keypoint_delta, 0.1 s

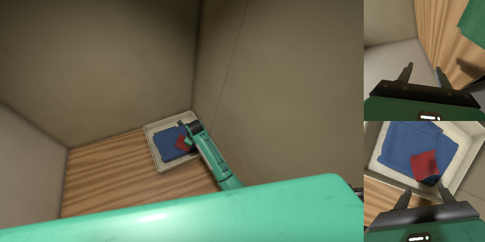R 52 741 428, -5 97 24, 49 -18 85, 72. L -329 813 -60, -73 25 64, -5 91 -41, 60. Base. Head -9 52. Camera 923, 0 79 62, 100 0 0

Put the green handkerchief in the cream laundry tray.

R500500500 L512513451505488517518488514 B500500500 E501501
